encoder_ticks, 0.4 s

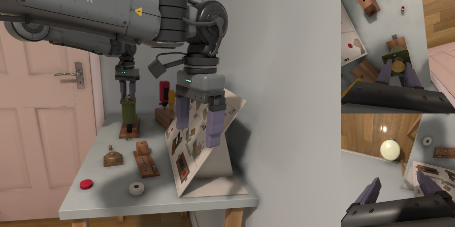R joints -31 2 -3 120 6 -89 -2, 253 -240 239, 0 0 -100, 0 100 0, 94. L joints -16 -6 16 101 9 -84 13, 312 339 185, 0 0 -100, -63 78 0, 33. Torso joints 730. Base. Camera -11 -576 414, 49 82 -31, 86 -51 2
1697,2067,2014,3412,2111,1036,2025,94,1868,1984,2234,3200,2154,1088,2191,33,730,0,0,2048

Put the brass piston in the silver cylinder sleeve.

1696,2067,2014,3412,2111,1036,2024,94,1867,1983,2234,3197,2154,1092,2192,50,730,0,0,2048
